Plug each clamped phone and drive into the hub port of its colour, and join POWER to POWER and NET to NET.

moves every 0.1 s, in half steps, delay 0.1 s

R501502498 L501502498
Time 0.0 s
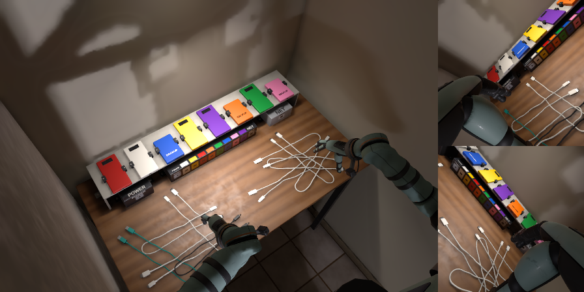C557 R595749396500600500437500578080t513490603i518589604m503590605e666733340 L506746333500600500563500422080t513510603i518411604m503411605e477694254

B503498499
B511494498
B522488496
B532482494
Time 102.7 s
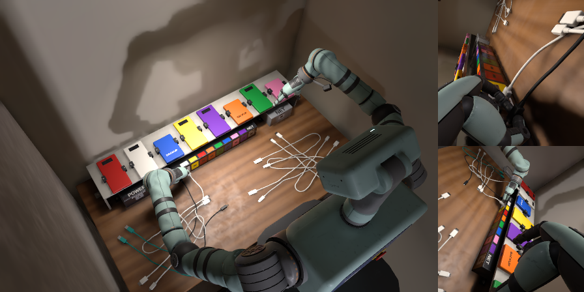C557 R569757464497600508406500466061t513489603i513589604m505537562e647738432 L470811410484595528420504441004t519473591i515450592m505462553e484764320

L520500475495506504500i499495500
L513502485i499495500
L505502493500502500500t498500500i500499500m500501504
L501502498t497499500m500500505
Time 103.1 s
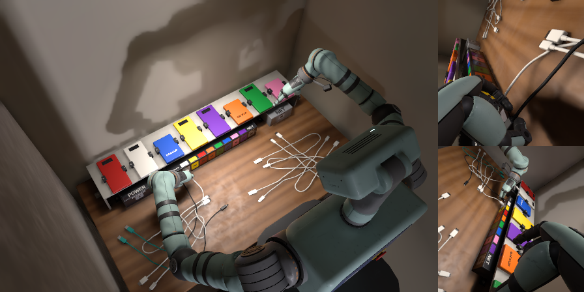C557 R570757464497600508406500466061t513489603i513589604m505537562e647738432 L473811406482595525418500443009t519476591i514445592m506462553e483765316

Lt497499499m500500505
Lt497497499i500503500m500500507
L501504498t499495500i501505500
L502506497t499496500i501505500
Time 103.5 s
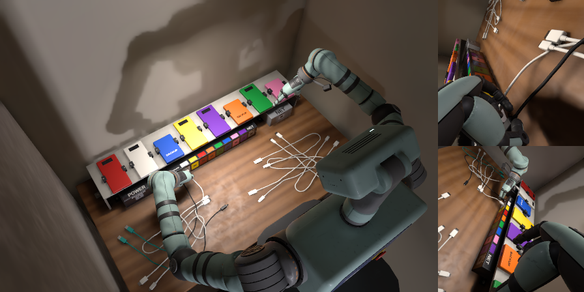C557 R569757464497600508406500466061t513489603i513589604m505537562e647738432 L473812406482595526418500443006t515474591i515447592m506463560e483765316

Li501505500
Li501505500
L500500500t500498500i500505500
L499496502t500497500i500505499
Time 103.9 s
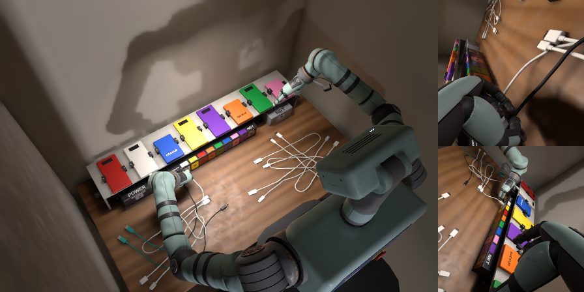C557 R569757464497600508406500466061t513489603i513589604m505537562e647738432 L473812406482595526418500443000t515471591i516453592m506463563e483766316

L496496502t500496500
L495498504t500497498i501504498m500500499
L494500505t501491495i502509495m500500497
L493500507t501486491i503514490
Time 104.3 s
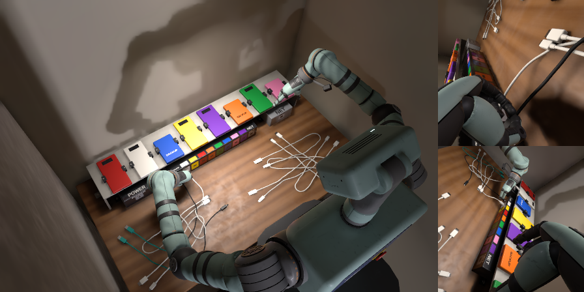C557 R570757464497600508406500466061t513489603i513589604m505537562e647738432 L472811407482595525417500444000t516470591i516455592m506463562e483765317

L490500510t501484490i503515489m500500497
L489498512m500500497
L488498514
L487500513m500500497
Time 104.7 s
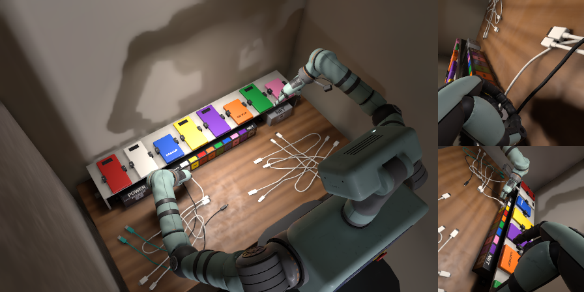C557 R570756463497600508406500466061t513489603i513589604m505537562e647738432 L472811408482595526417500444000t516469591i516456592m506463558e483764318

hold
hold
Lm500500498
hold
